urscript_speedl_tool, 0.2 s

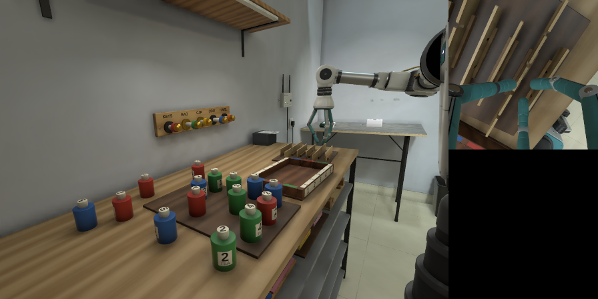R 440 218 1003, 0 100 0, 82 0 -58, 22, tips 0 -17 200, 15 9 200, -15 9 200. Base. Camera 303, -1 23 97, 100 5 0

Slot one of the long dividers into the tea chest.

speedl(in_tool([0.002, -0.007, 0.029, 0.00, 0.00, 0.00]), a=5)
rq_move(223)
set_thumb([0.000, 0.000, 0.000])
set_index([0.000, 0.000, 0.000])
set_middle([0.000, 0.000, 0.000])
set_base([0.000, 0.000, 0.00])
